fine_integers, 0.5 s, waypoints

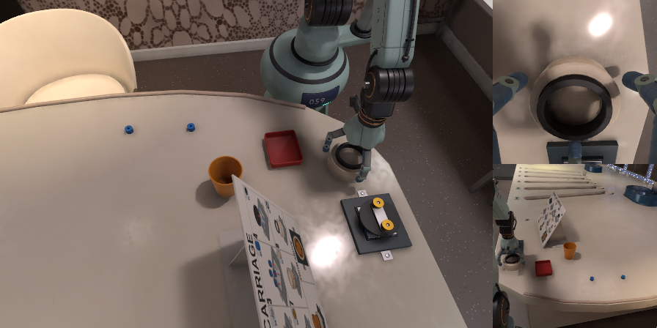R 418 -91 43, 1 0 -100, 64 77 1, 118, tips 0 -67 147, 58 34 147, -58 34 147. Base. Camera 778 -492 723, -51 16 -84, 29 96 1
41801,-9078,4319,10590,29494,49,11800,0,-6676,14663,5816,3369,14654,-5803,3355,14657,0,0,0

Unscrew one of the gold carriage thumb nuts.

43040,-9148,8669,13192,28480,76,9870,0,-5475,14663,4716,2769,14654,-4803,2757,14656,4,1,0
